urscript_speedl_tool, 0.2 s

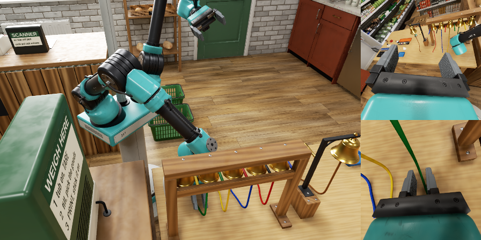R 62 750 514, 14 61 -78, -98 0 -17, 24. L 118 294 988, 47 20 -86, -81 48 -33, 94. Camera 1619, -1 60 80, 100 1 0

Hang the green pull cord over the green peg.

speedl(in_tool([-0.018, -0.004, 0.020, 0.00, 0.00, 0.00]), a=5) # right
rq_move(191) # right
speedl(in_tool([0.000, 0.000, 0.000, 0.00, 0.00, 0.00]), a=5) # left
rq_move(0) # left
